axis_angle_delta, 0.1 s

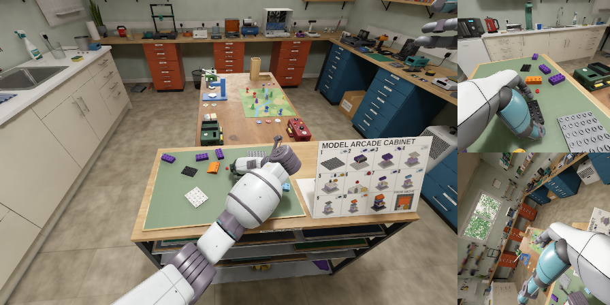R 520 -417 616, 72 69 -12, 61 -70 -38, 119, tips 21 -14 152, 30 130 154, 6 130 155. L 686 -114 38, 48 0 -88, -2 -100 -1, 49, tips 22 -10 153, 22 -105 154, 8 -55 93. Camera 141 -6 670, 72 -5 -69, -7 -100 0

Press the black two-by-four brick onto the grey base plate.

right position: 0.0 0.0 -0.1
left position: -0.1 0.0 -0.3; rotation: -0.09 0.98 -0.15 0.2; gripper: 4.3; thumb: 0.0 -0.3 0.0; index: 0.0 0.5 0.0; middle: 0.0 0.0 0.0
